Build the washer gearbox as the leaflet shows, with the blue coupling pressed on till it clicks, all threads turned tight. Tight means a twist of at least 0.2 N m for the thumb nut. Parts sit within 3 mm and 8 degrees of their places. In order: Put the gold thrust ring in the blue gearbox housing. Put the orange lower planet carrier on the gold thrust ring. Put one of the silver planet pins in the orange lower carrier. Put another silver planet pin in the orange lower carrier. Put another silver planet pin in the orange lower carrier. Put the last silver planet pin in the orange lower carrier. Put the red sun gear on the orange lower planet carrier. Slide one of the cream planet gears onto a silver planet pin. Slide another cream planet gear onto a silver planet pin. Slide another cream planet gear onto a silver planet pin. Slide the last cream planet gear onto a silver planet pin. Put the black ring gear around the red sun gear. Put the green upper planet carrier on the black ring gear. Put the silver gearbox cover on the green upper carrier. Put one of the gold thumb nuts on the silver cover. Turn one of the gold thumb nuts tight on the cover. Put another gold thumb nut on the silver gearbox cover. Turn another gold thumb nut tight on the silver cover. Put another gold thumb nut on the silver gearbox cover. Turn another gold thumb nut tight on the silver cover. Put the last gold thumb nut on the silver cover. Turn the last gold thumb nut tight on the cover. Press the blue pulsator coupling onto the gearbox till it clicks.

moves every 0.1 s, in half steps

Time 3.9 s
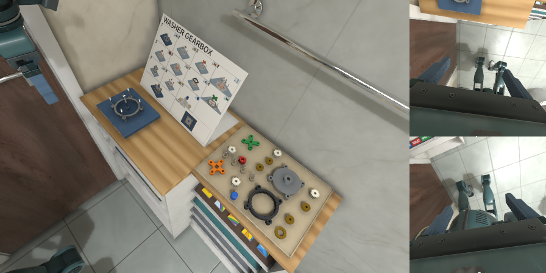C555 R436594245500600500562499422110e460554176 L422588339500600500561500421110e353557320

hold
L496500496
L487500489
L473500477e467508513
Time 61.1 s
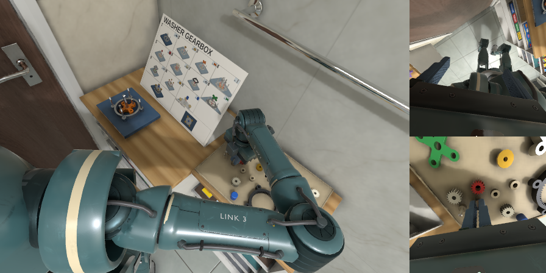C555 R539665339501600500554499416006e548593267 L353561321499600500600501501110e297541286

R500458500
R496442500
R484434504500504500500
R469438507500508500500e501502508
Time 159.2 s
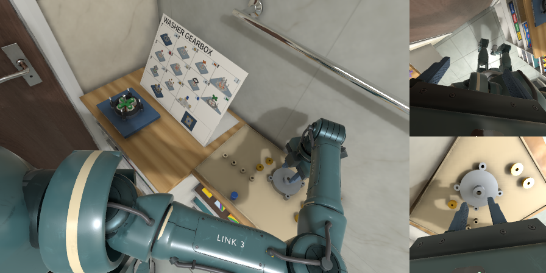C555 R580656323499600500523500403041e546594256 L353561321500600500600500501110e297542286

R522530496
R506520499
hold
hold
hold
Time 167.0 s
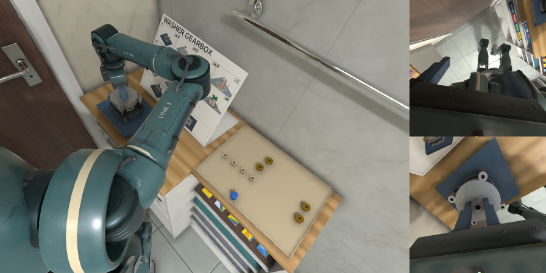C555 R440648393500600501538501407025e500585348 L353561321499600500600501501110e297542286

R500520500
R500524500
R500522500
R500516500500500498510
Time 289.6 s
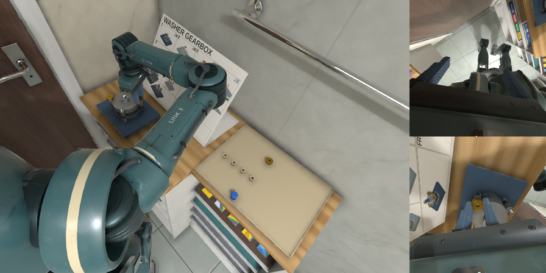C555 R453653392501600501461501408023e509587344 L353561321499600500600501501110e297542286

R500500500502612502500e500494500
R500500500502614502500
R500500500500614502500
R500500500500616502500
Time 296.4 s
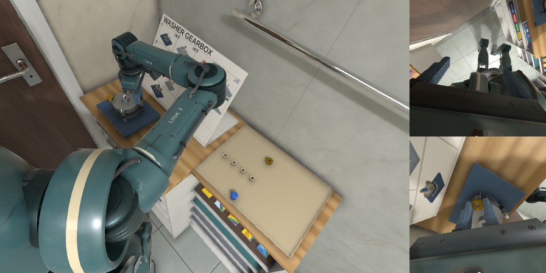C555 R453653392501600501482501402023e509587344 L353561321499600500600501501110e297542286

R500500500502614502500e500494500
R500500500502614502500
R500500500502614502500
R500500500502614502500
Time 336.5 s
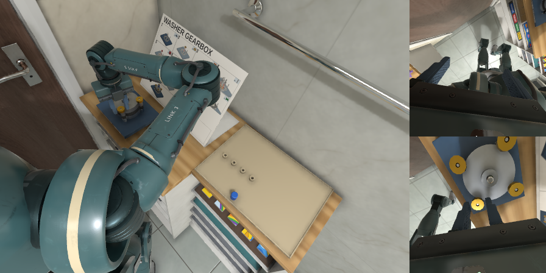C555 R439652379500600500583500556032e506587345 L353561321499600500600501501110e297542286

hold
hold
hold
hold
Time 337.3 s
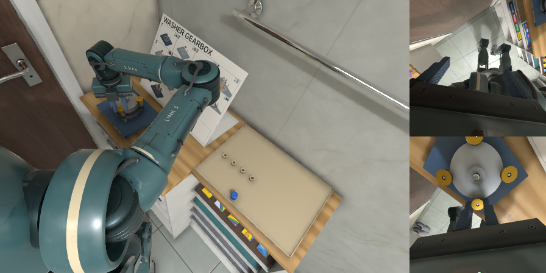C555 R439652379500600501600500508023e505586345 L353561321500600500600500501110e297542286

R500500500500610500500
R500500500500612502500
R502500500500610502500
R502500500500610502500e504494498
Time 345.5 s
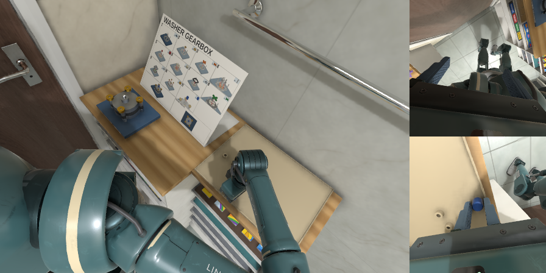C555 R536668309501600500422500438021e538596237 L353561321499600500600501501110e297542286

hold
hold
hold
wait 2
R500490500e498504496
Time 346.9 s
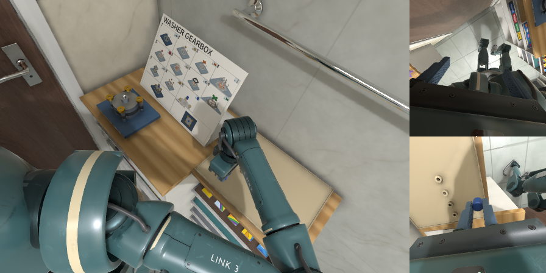C555 R524649320501600499435500424020e542595245 L353561321499600500600501501110e297542286

R417484571500464500500
R417484573500462502500
R417484573500462502500
R417484573502462502500
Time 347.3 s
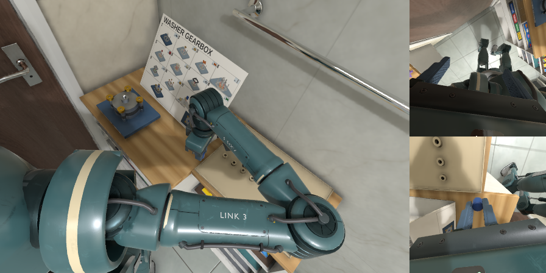C555 R509646333501600499455500411020e549591270 L353561321499600500600501501110e297542286

R415484571502462502500
R417484571500464500500
R415484573500464500500e473476627
R415484573500462502500e464472618
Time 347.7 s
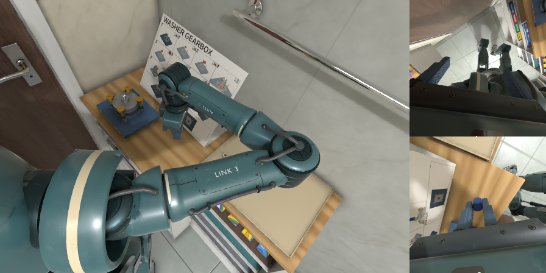C555 R489643350501600500484500401020e546587298 L353561321499600500600501501110e297542286

R417484571502462502500e453474609
R417484571502462502500
R417484571500462500500
R417486571500462500500
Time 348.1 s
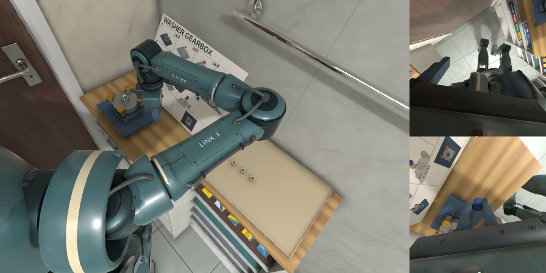C555 R473640363501600500509500400020e534582321 L353561321499600500600501501110e297542286

R415486571500462502500
R415490571502464502500
R417492571502464502500
R417496571500462502500e412492563
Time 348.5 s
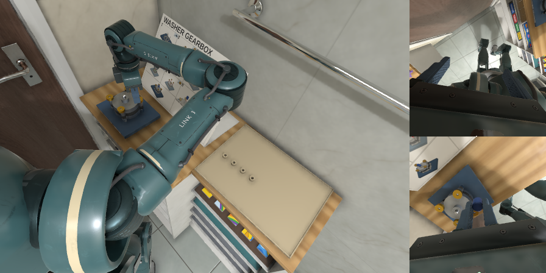C555 R453637380500600499539499408020e517580338 L353561321499600500600501501110e297541286

R421500569500464500500
R432510559502470500500
R450522543502478502500
R474526525502488502500
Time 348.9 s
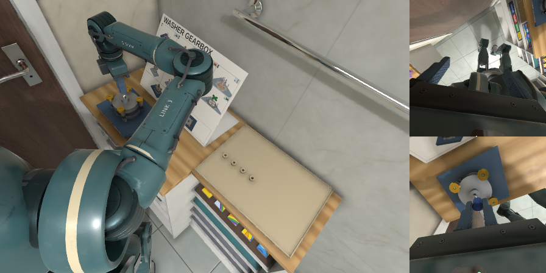C555 R440640392500600499557500418020e501581347 L353561321499600500600501501110e297542286

R491524509
R500514502
R502504500500500500500
R502500500
hold
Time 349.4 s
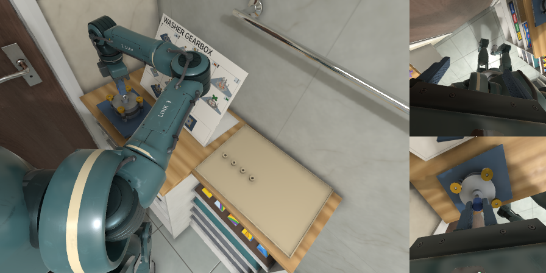C555 R439643392500600500558500418020e500583348 L353561321499600500600501501110e297542286

hold
R500502502500500498500
R500504502502498498500
R500510502
R502514500
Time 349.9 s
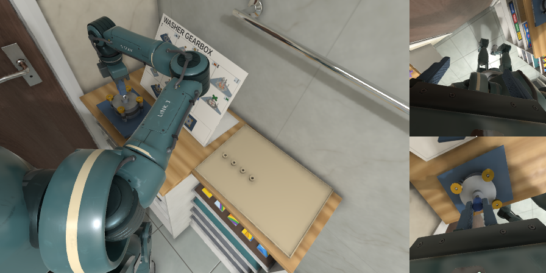C555 R439644393501600501558500419020e499583348 L353561321500600500600500501110e297542286

R502514500
R500512500
R500512502
R500510502
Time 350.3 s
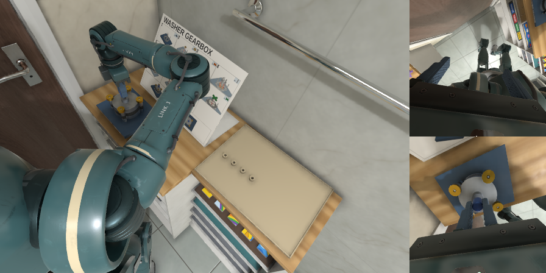C555 R439646393501600501558500419020e499584348 L353561321500600500600500501110e297542286

hold
hold
R500508500
R500510500
R500512500
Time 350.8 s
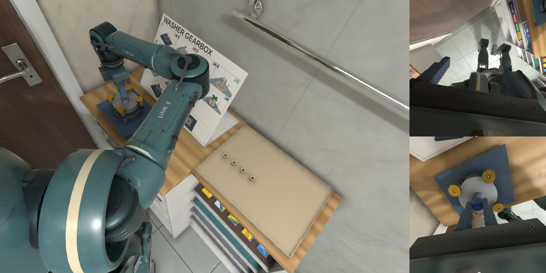C555 R439647393501600501558500419020e499585348 L353561321499600500600501501110e297542286

R500514500
R502516500
R502518502
R500520502
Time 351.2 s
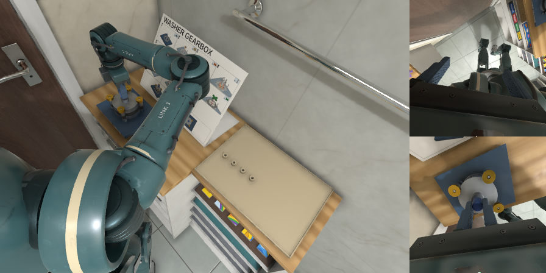C555 R439647393500600501558501419020e499585348 L353561321500600500600500501110e297542286

R500522502
R500524500
R502528500
R502530502
R502532502
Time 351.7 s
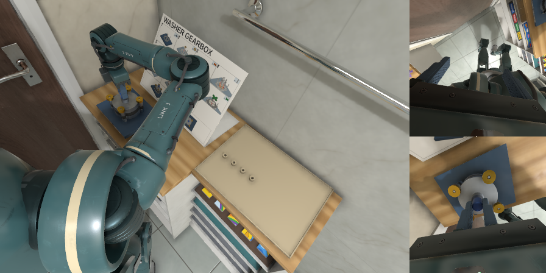C555 R439648392500600501558501419020e499585348 L353561321500600500600500501110e297542286

R500534502
R500536502
R500534502
R502534502
R502536502
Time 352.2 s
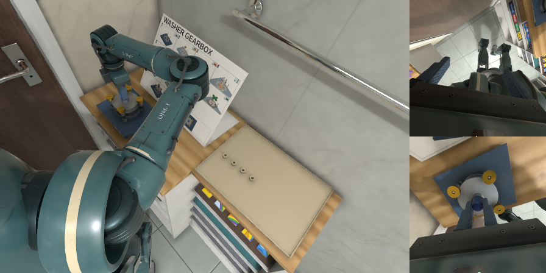C555 R439649393500600501558501419020e499586348 L353561320500600500600500501110e297542286

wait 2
R502530502
R502524502
R500516500
R500506500
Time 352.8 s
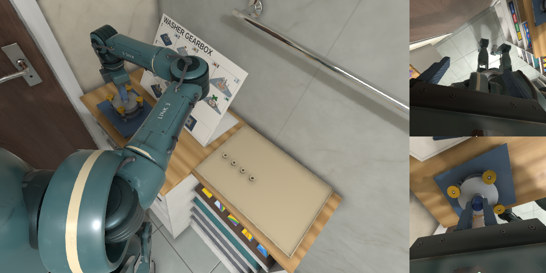C555 R439649393501600501558501419020e499586348 L353561321499600500600501501110e297542286

R500500500
R500496500
hold
hold
R500496500500500500510
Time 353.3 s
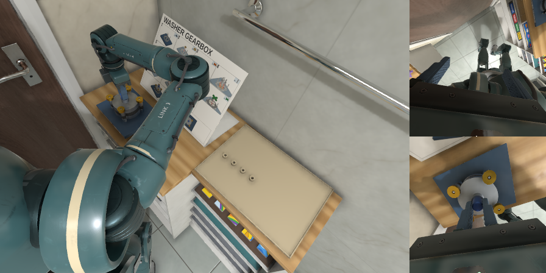C555 R439649393501600501558500419020e499586348 L353561321499600500600501501110e297542286

R500496500500500500507
hold
hold
R500496500
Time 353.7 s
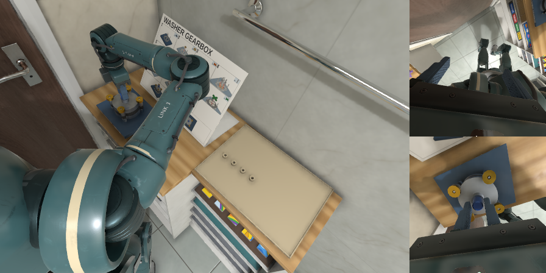C555 R439648393501600501558500419027e499585348 L353561321499600500600501501110e297541286

R500486500
R500470500
R500450500
R503434490500498500540
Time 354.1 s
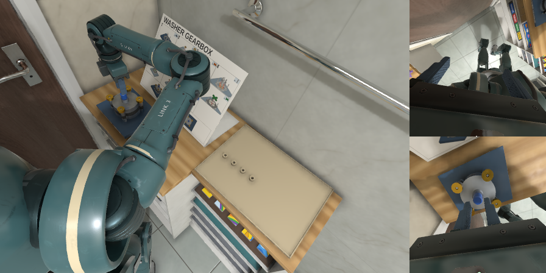C555 R439640393501600501558500419027e499583348 L353561321499600500600501501110e297542286

R507426473500496500540
R515432450498494500540
R520448425498490500540
R525462409498486500540e559474464
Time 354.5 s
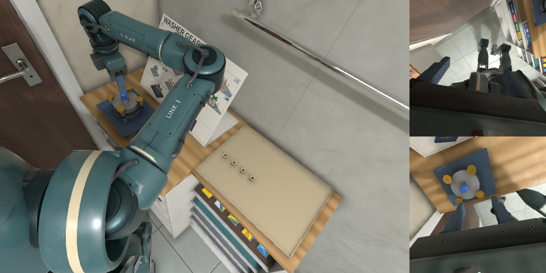C555 R443627380500600500563500422059e506576344 L353561321500600500600500501110e297542286

R526470403500484500540
R525474411498486500540
R520478425498488500537
R514486444498492500500
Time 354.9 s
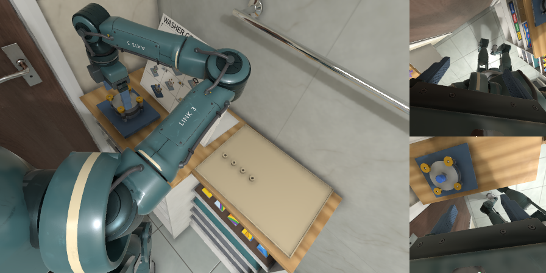C555 R447622364500600500570500428091e517573337 L353561321500600500600500501110e297542286

R510490463498494500500
R506496479
hold
R500500498
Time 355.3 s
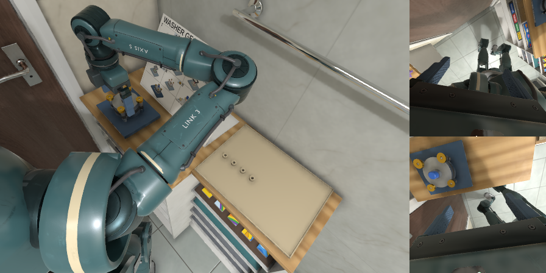C555 R449621359500600500572500430110e519573334 L353561321500600500600500501110e297542286

hold
hold
hold
hold
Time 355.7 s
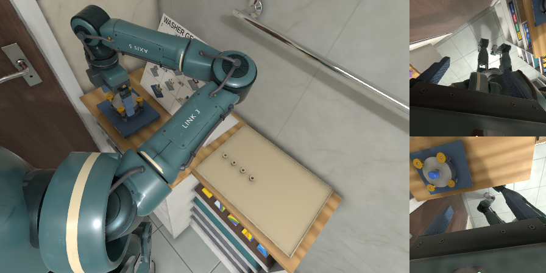C555 R449621359500600500572500430110e519572334 L353561321499600500600501501110e297542286

hold
hold
hold
hold
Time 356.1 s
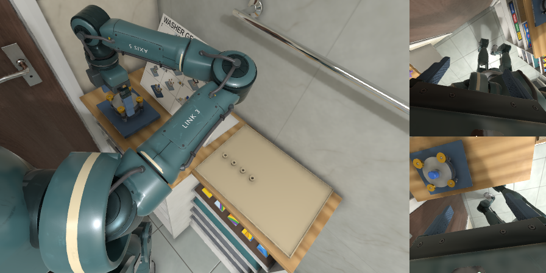C555 R449621359500600500572500430110e519572334 L353561321499600500600501501110e297542286

done
